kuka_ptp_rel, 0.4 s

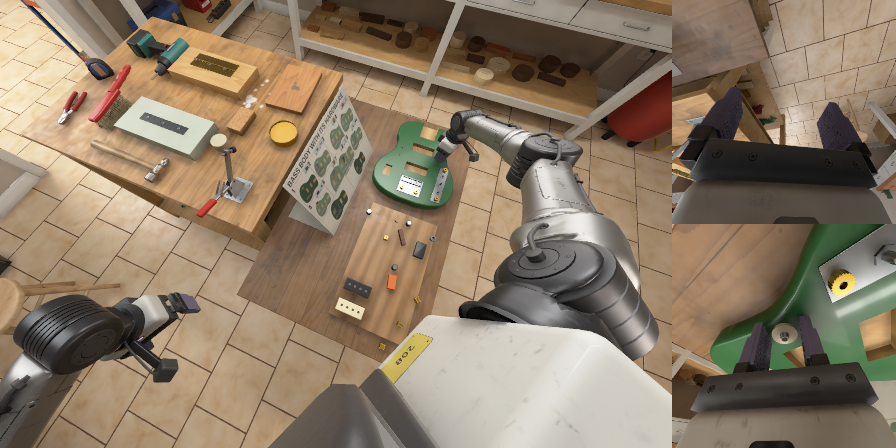R joints 21 66 -44 45 87 -60 -34, 348 -739 52, 0 0 -100, -5 100 0, 37. L joints 62 56 -67 128 77 -99 68, 400 240 315, 0 0 -100, 0 100 0, 94. Torso joints 415. Base. Camera 201 -36 807, 26 -23 -94, -66 -75 0

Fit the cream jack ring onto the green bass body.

R: PTP_REL {A1 -8.46, A2 8.96, A3 0.48, A4 18.34, A5 1.83, A6 3.10, A7 13.68}
R: GRIP(37.4)
L: PTP_REL {A1 -0.04, A2 0.10, A3 -0.01, A4 0.09, A5 0.01, A6 0.02, A7 0.00}
